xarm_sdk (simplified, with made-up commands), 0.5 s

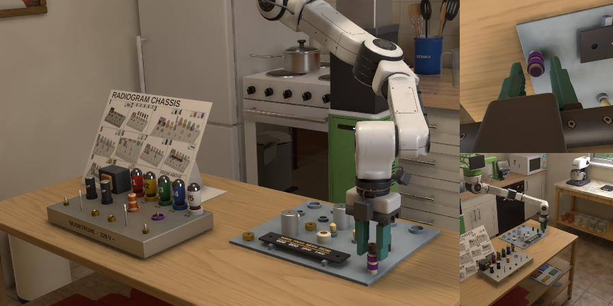R 695 481 56, 0 0 -100, -2 -100 0, 33. Base. Camera 1754 1078 608, -71 -65 -27, -66 75 -5
arm.set_servo_cartesian([695.0, 480.6, 55.8, 179.9, 0.0, -1.0])
arm.set_gripper_position(301)
base.move(0.0, 0.0, 0.0)

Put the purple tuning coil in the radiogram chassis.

arm.set_servo_cartesian([694.9, 480.4, 35.4, 180.0, 0.0, -1.0])
arm.set_gripper_position(129)
base.move(0.0, -0.2, 0.0)
